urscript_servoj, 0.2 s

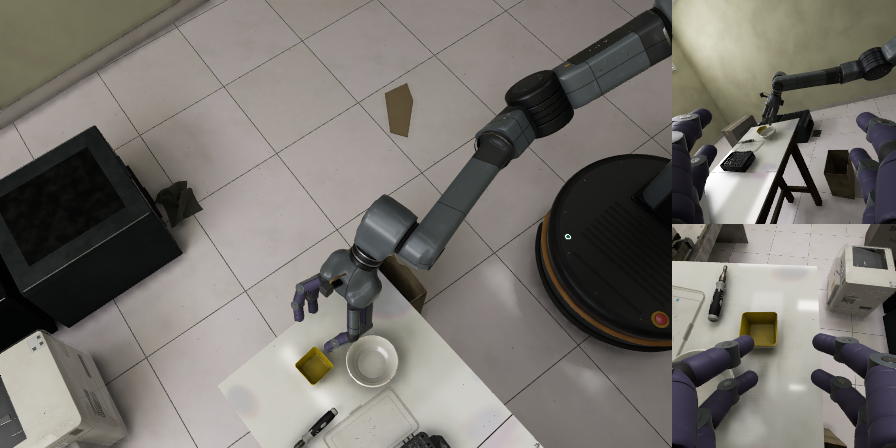R joints 62 20 -37 53 35 -64 101, 973 -299 66, 64 5 -77, 8 -100 0, 62, tips 22 -41 176, 22 40 176, -22 40 176, -22 -40 176. L joints 39 100 -55 116 10 51 137, 574 248 284, 36 -93 -7, -86 -31 -40, 151, tips 22 88 176, 22 -88 176, -22 -88 176, -22 88 176. Torso joints 448. Camera 1096 -24 1164, -23 -35 -91, -77 64 -5
servoj([1.0788, 0.3446, -0.6467, 0.9301, 0.6122, -1.1103, 1.7636]) # right
rq_move(151) # right
set_thumb([0.022, -0.041, 0.176]) # right
set_index([0.022, 0.040, 0.176]) # right
set_middle([-0.022, 0.040, 0.176]) # right
set_ring([-0.022, -0.040, 0.176]) # right
servoj([0.6794, 1.7468, -0.9614, 2.0188, 0.1662, 0.8956, 2.3898]) # left
rq_move(0) # left
set_thumb([0.022, 0.088, 0.176]) # left
set_index([0.022, -0.088, 0.176]) # left
set_middle([-0.022, -0.088, 0.176]) # left
set_ring([-0.022, 0.088, 0.176]) # left
set_torso([0.448])

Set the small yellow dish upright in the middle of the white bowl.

servoj([1.1477, 0.2979, -0.6589, 0.8340, 0.6162, -1.1035, 1.7449]) # right
rq_move(150) # right
set_index([0.022, 0.040, 0.175]) # right
set_middle([-0.022, 0.040, 0.175]) # right
set_ring([-0.022, -0.040, 0.175]) # right
servoj([0.6788, 1.7454, -0.9614, 2.0166, 0.1657, 0.8967, 2.3900]) # left
